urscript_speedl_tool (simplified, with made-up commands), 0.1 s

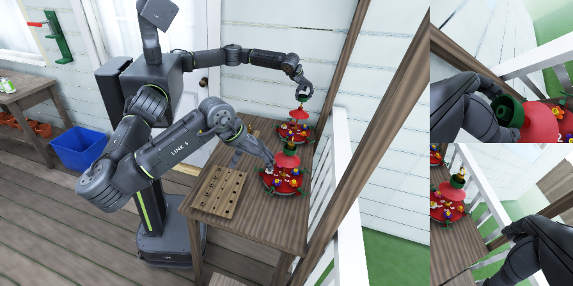R 97 433 450, 0 100 0, 99 0 11, 81, tips 13 -10 103, 18 89 104, 3 90 105, -11 90 102, -24 88 86. L 444 523 1027, 2 100 -1, -99 2 -16, 45, tips 13 -10 104, 20 -68 105, 5 -68 105, -9 -36 47, -18 -35 43. Base. Camera 774, 0 62 78, 100 0 0

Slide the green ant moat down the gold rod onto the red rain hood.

right: speedl(in_tool([0.000, 0.000, 0.000, 0.00, 0.00, 0.00]), a=5)
right: rq_move(0)
right: set_thumb([0.000, 0.000, 0.000])
right: set_index([0.000, 0.000, 0.000])
right: set_middle([0.000, 0.000, 0.000])
right: set_ring([0.000, 0.000, 0.000])
right: set_little([0.000, 0.000, 0.000])
left: speedl(in_tool([-0.005, -0.004, 0.028, 0.00, 0.00, 0.00]), a=5)
left: rq_move(159)
left: set_thumb([0.000, 0.000, 0.000])
left: set_index([0.000, 0.000, 0.000])
left: set_middle([0.000, 0.000, 0.000])
left: set_ring([0.000, 0.000, 0.000])
left: set_little([0.000, 0.000, 0.000])
set_base([0.000, 0.000, 0.00])
